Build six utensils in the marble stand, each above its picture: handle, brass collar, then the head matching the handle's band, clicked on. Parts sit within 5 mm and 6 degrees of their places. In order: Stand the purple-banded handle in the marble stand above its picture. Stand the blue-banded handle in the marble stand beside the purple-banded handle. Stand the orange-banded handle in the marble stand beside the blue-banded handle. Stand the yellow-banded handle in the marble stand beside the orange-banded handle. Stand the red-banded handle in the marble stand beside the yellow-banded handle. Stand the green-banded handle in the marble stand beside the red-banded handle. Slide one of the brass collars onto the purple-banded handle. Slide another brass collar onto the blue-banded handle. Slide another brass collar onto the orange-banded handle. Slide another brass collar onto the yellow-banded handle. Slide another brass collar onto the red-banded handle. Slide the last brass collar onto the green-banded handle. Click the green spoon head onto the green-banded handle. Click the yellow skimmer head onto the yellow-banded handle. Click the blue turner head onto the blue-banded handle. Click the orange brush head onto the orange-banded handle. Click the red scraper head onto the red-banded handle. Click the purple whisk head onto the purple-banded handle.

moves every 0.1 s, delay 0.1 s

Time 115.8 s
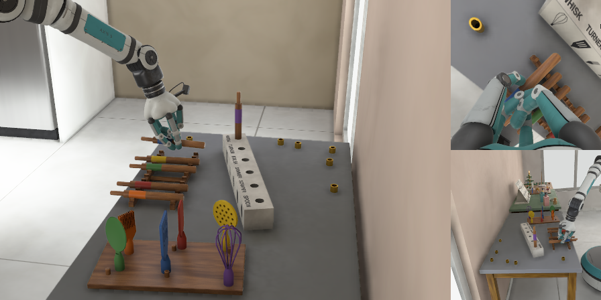C524 R465653609532595499480506402015t500485645i480507592m509515651r492513651l513504621e377544551

R508487496513513505500
R508487496513513504500
R508487495513513504500
R508487496513512505500
R509488496513512505500t500499499
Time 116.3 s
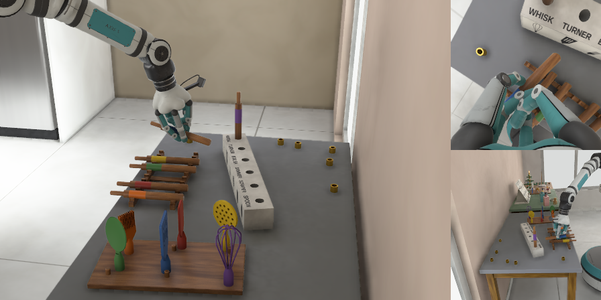C524 R470646608525596515456525414015t500486645i480507592m509515652r492513651l513504621e380540544

R509488496513513504500t500496500
R509488496513513504500t500495500
R509488496513513505500t500499499
R509490495513513505500t500505497
R509490495513512504500t500513494m499496499
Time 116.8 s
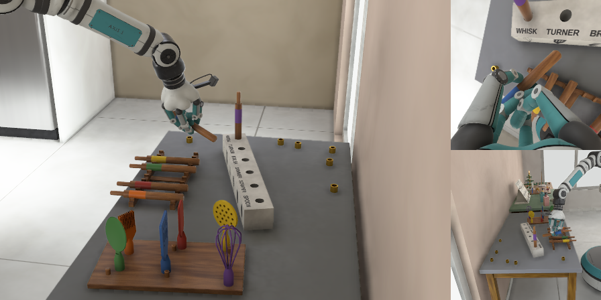C524 R476640606522592533434539435014t500479646i480507592m509510650r493509649l513504621e383537538

R509490495513512504500
R510489496514513504500t500511494
R510490496514513504500l503500497
R509491495513512505500t500507496l504500496
R510491495513512505500t500506496l505500494
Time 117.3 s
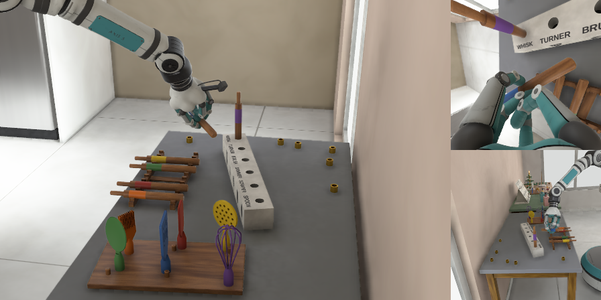C524 R482635605524583550418545465011t500485644i480507592m509510651r494511650l514505620e386536532

R511491496513513504500t500505497r501495498l503501497
R511493495513513504500t500504497m499497498l501501498
R511493495513513505500
R511494495513513505500
R511494496513512504500
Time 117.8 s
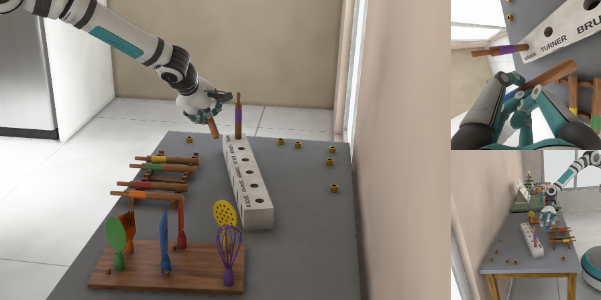C524 R489631603530572562409541497011t500485643i480507592m509510650r494511650l514504619e388536528

R511495496513512504500t500505497l502501500
R512495496513513504500l503502499
R512496495513513504500
R512497495513513504500l503502497
R512499495513513505500t500506496l503503496
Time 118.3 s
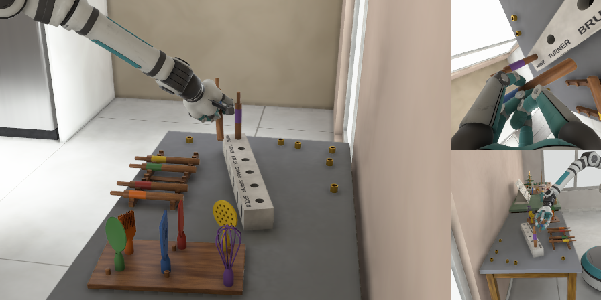C524 R496628601541559570409530528011t500485643i480507592m509510650r494511650l515505620e390538526

R512499496513513505500l503503495
R512499496513513504500
R512500496513512504500
R511502495513512504500t500506496l501499499
R511501496512512504500t500507496l501498499
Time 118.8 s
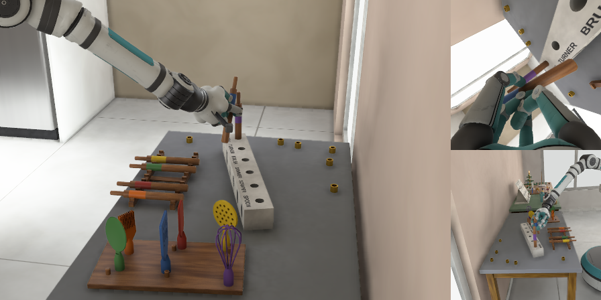C524 R504628599553546571417511555011t500486642i480508591m509511650r494511650l515506619e392542525

R509502497510511503500t500509495
R507501497508509502500t500510494l502498498
R505502497506506502500t500511493l502499497
R504501498504504501500t500512493l502501497
R501500499
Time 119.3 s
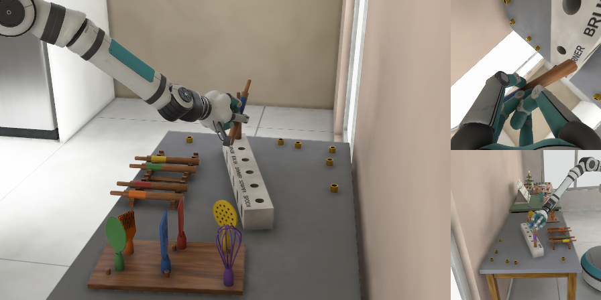C524 R510630598563538568428495569011t500488642i480507591m509511650r494512650l515503618e393547526

R499498500501501500500t500501498l500502501
Rt500497500
Rt500493501
Rt500494500l500503500
R499495499496498498500
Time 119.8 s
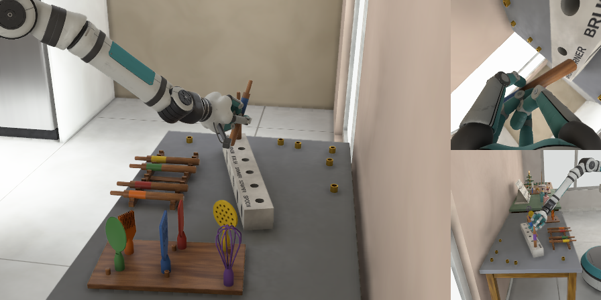C524 R511630598564537567430493571013t500485642i480507591m509511650r493512650l515503619e393547526

R500492499492496496500t500502498m498496499l501502500
R501492499489495494500
R501494499487494492500
R501494498485493491500t500514493m498497499
R500495498485493491500t500519490m498496499
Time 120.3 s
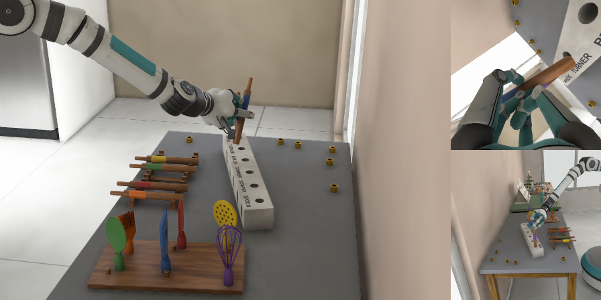C524 R512628598563541566425510565012t500481642i480507591m509508650r493509649l515504621e392545526

R500496498485493492500t500519490m498495498l500501500
R500496498485492492500t500519489l500501501
R500495498485492491500t500518489l499501502
R500496498485492491500t500515490r501491497
R499497499486492492500
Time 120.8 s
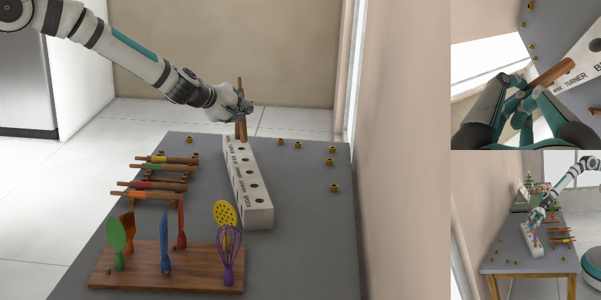C524 R513627597561549562421540546012t500490640i480508591m509514652r494515651l515505621e392544526

R500497498486492492500
R500497498485492492500
R499497498485492492500
R499497498486492492500
R500497498486491492500
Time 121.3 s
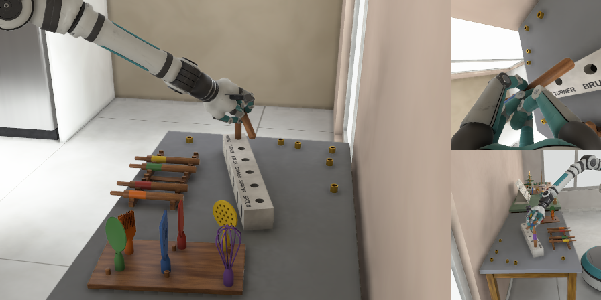C524 R513626596560556556424562519013t500492640i480508591m509515653r493516651l515505621e391543527

R500498498486491492500
R499498498486491492500
R499498499485491492500
R499497499486491492500
R499498498486491492500
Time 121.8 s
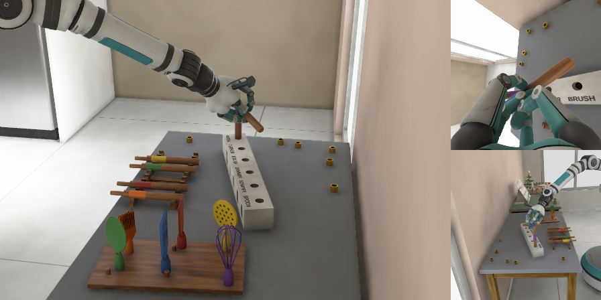C524 R514626596560562551434574488013t500491640i480508591m509515653r493515651l515505621e391543528

R499498498486491492500
R499498498486490493500
R499497498486490493500
R499497498486491493500
R499497498486491492500
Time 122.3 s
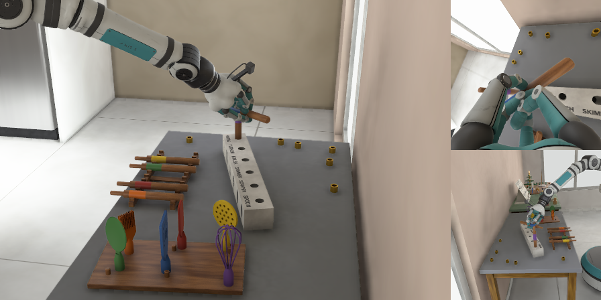C524 R514625595561565545451575456013t500491640i480508591m509515653r493516651l515505621e390543529

R499498498486490492500
R499498498486490493500
R500498498485490493500
R500498498485490493500
R499498499486490493500
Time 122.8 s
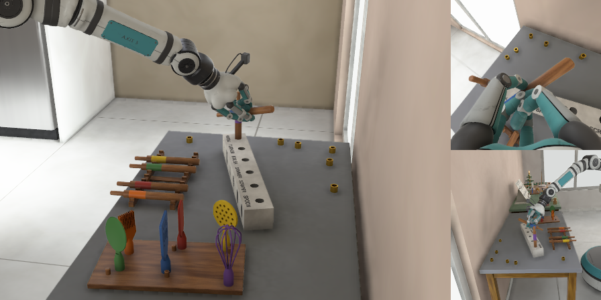C524 R515625594563568538472565429013t500492640i480508591m509515653r493516651l515505621e390543531

R499498498486490493500
R499498498486490493500
R500498498486490494500
R500497498486490494500
R500498498486490493500
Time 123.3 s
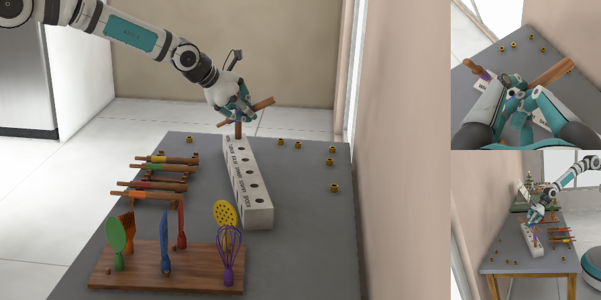C524 R516625594565569532496545411013t500491640i480508591m509515653r493515651l515505621e389544532

R499498498486490493500
R499498499486491494500
R499497499485490494500
R499498498485490493500
R500498498486490493500
